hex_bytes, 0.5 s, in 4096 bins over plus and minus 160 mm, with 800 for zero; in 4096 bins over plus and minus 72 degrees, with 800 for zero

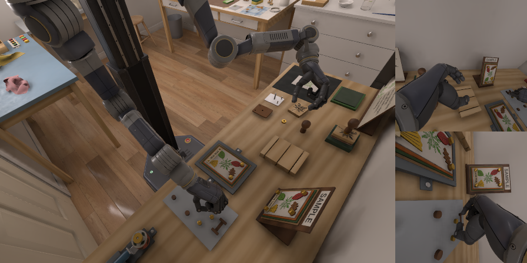R -29 658 194, 1 84 -54, 100 0 2, 11, tips 17 28 107, 17 66 108, 7 43 74, -10 40 66, -22 39 59. L 301 484 486, -55 60 -58, -72 0 69, 40, tips 15 -20 124, 24 -74 126, 7 -75 126, -10 -40 66, -22 -39 60. Base. Camera 1484, -9 77 63, 99 11 0

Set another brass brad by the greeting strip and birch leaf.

7FD8039447F57F87FAE20800800800800800800800800800800800800800800800800800800800800800958800800800800800800800800800800800800800800800800800800
